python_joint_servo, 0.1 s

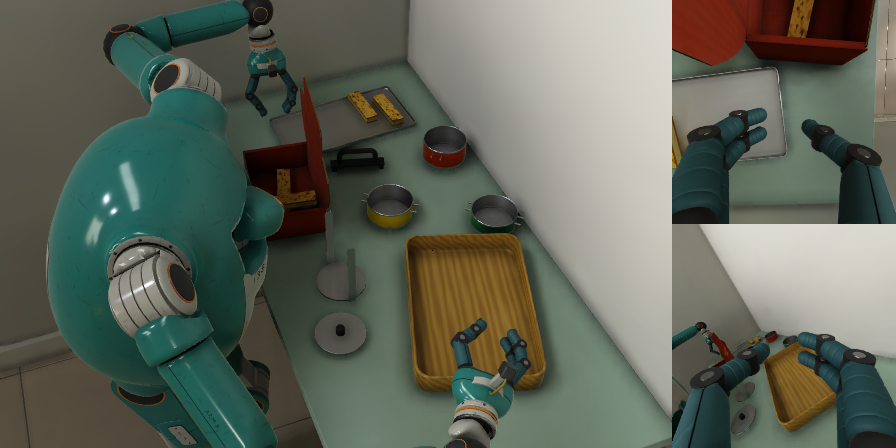R joints 40 39 14 83 114 -83 52, 534 -238 1089, 25 97 -7, 90 -26 -36, 30, tips 0 -24 145, 12 23 147, -12 23 147. L joints -47 55 55 110 92 -91 -5, 114 576 886, 11 -24 -96, -96 -27 -5, 37, tips 0 28 146, 12 -26 146, -12 -26 147. Torso joints 473. Base. Camera 350 -1047 2151, -4 70 -71, 100 4 -2
right.servo_j([0.706, 0.689, 0.240, 1.449, 1.987, -1.457, 0.915])
right.gripper.move(0.030)
right.move_thumb(0.000, -0.024, 0.145)
right.move_index(0.012, 0.023, 0.147)
right.move_middle(-0.012, 0.023, 0.147)
left.servo_j([-0.819, 0.955, 0.954, 1.916, 1.613, -1.592, -0.085])
left.gripper.move(0.037)
left.move_thumb(0.000, 0.028, 0.146)
left.move_index(0.012, -0.026, 0.146)
left.move_middle(-0.012, -0.026, 0.147)
torso.move(0.473)
base.move(0.000, 0.000, 0.000)

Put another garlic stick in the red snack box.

right.move_index(0.012, 0.023, 0.146)
right.move_middle(-0.012, 0.023, 0.146)
left.servo_j([-0.698, 1.074, 0.867, 1.761, 1.599, -1.568, -0.041])
left.move_middle(-0.012, -0.027, 0.147)
